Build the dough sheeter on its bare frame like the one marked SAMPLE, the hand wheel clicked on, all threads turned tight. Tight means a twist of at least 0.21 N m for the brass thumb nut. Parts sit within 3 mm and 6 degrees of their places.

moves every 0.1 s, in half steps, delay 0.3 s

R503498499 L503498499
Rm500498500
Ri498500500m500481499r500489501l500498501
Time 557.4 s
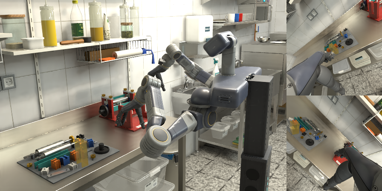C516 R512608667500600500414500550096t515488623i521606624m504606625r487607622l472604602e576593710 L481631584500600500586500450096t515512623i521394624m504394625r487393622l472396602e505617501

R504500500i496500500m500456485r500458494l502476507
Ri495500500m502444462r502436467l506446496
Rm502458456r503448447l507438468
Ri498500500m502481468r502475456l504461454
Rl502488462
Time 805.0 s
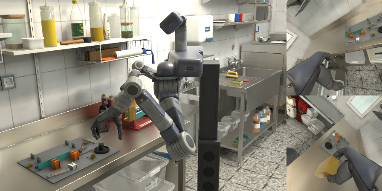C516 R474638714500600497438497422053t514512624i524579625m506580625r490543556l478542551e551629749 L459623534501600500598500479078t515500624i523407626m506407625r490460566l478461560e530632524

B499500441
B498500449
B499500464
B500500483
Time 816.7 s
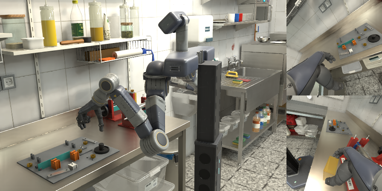C516 R522667749520590462412500452076t515501624i524592626m506592626r490540562l479540556e594629739 L438623559501600500590499456078t515500624i523407626m506407625r490460566l478461560e505632532

R498474508r500500502
R501488503m500500499
hold
Rl501499501
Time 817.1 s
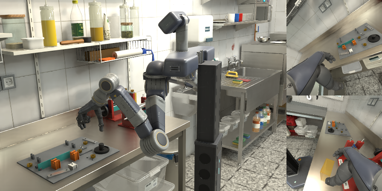C516 R520659752521590462412500452076t515501624i524592626m506592626r490540565l478540558e593624743 L438623559501600500590499456078t515500624i523407626m506407625r490460566l478461560e505632532

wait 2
R501498498
R501488498e500488500 L503490499e500490500
R503472499e500472500 L503472499e500474500
R503460499e500460500 L501458498e498458499
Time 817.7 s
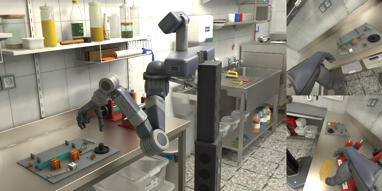C516 R520658753521590462412500452076t515501624i524592626m506592625r490540566l479539560e592624744 L438623559501600500590499456078t515500624i523407626m506407625r490460566l478461560e505632532

R503452499e500456500 L501452498e497452498
R504450498e500454500 L503450499e497452498
R501456498e500456500 L503456499e500458500
R501470498e500464500 L504470498e504468505
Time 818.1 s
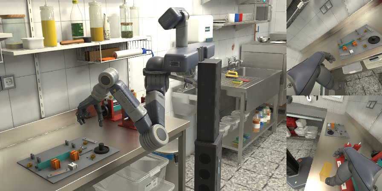C516 R520651753521590462412500452076t515501624i524592626m506592625r490540566l479539560e592619744 L438616559501600500590499456078t515500624i523407626m506407625r490460566l478461560e505626532

R503486499e501482498 L504486498e504486505
Le502496501
hold
hold
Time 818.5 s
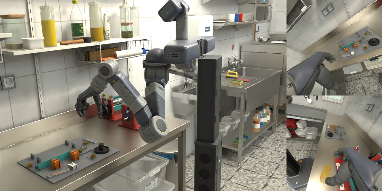C516 R520643753521590462412500452076t515501624i524592626m506592625r490540566l479539560e593609744 L438608559501600500590499456078t515500624i523407626m506407625r490460566l478461560e505617532

hold
B500501499
B501506490
L501500498 B502516473
R500498496503500499500 B504527456
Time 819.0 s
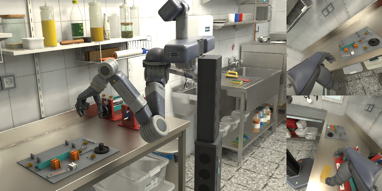C516 R520643753520590462412500452076t515501624i524592626m506592625r490540566l479539560e593609744 L438608559501600500590499456078t515500624i523407626m506407625r490460566l478461560e505617532

B505534445
B506537440
R497496494500500500500 B506536442
R502500501 B505530451
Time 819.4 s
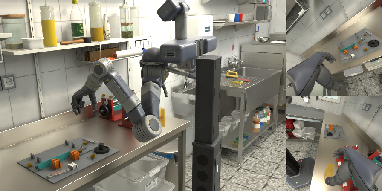C516 R526643751518590460409500459076t515501624i524592626m506592625r490540566l479539560e597609736 L431607564500600500586500449078t515500624i523407626m506407625r490460566l478461560e494617531

B503520467
B501508485
hold
hold
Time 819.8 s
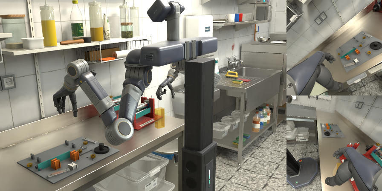C516 R536642739511591459403501475076t515501624i524592626m506592625r490540566l479539560e605609714 L410609571501600500576499435078t515500624i523407626m506407625r490460566l478461560e469617530

hold
hold
hold
hold
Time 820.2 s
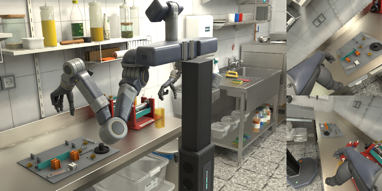C516 R539643739510590458403500477076t515501624i524592626m506592625r490540566l479539560e606609711 L408608575500600500574499433078t515500624i523407626m506407625r490460566l478461560e465617531

hold
hold
hold
R499492502502520501500t500501500i500501500m500499500
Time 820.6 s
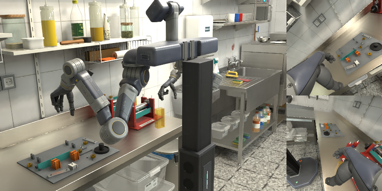C516 R538643739510590458403500477076t515501624i524592626m506592625r490540566l479539560e606609711 L408608574501600500575499433078t515500624i523407626m506407625r490460566l478461560e465617531

R494486503506540501500t500511500i500496500m500494500r500501498l500500499
R491488504509552501500t500504500i500498500m500496500r500501500
R490494506510558499500i500496500e527522442
R491500504509554501500r500500501e523520444
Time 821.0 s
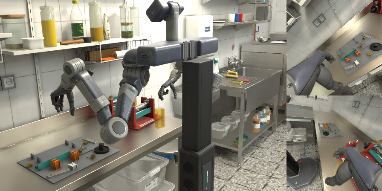C516 R538642739508590458401500483076t515501624i524592626m506592625r490540566l479539560e607609710 L408608575501600500575499433078t515500624i523407626m506407625r490460566l478461560e465617531

R494502503507546500500i500499500l500500501e513524450
R492502502507542500500e475566448
R492502502508548498500e422610439
R492504502507558495500e395616434
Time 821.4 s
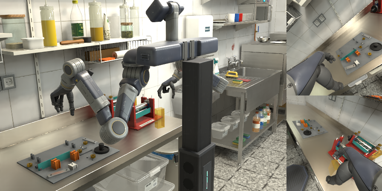C516 R535641741492593465403500523067t515506624i524589626m506588625r490541566l479539559e612614698 L408608574501600500575500433078t515500624i523407626m506407625r490460566l478461560e465617531

R492506502507562492500e397590438
R492506502507564492500e401568443
R492506502507564492500e398554448
R492506502505564491500e394542452
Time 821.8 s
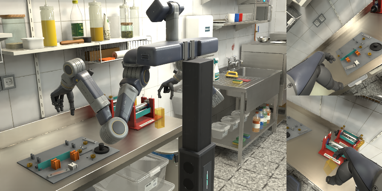C516 R533642742482595475418500557068t515506624i524588626m506588625r490540566l479539560e599633685 L408608574501600500574499433078t515500624i523407626m506407625r490460566l478461560e465617531

R492506502504564489500e402530457
R492508502504564489500e423518462
R492510502502562489500e454508476
R491510504500562488500
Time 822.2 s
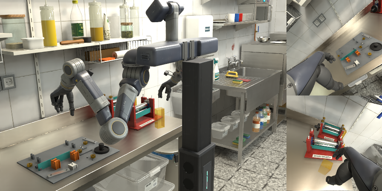C516 R530643743478597489454500589068t515506624i524588626m506588625r490540566l479539560e576646674 L408608574501600500575499433078t515500624i523407626m506407625r490460566l478461560e465617531

R491510504500564488500
R493510505500566488500
R493510508497566489500
R493510508496564491500
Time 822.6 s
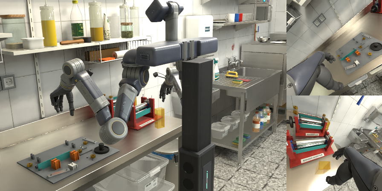C516 R528645744483599499500501600068t515506624i524588626m506588625r490540566l479539560e566648669 L408608574501600500574499433078t515500624i523407626m506407625r490460566l478461560e465617531

R493506508499550495500e475490555
R495502504499532497500e452504507
R497502501498520499500e440510476
R501504498498518496500e439508469
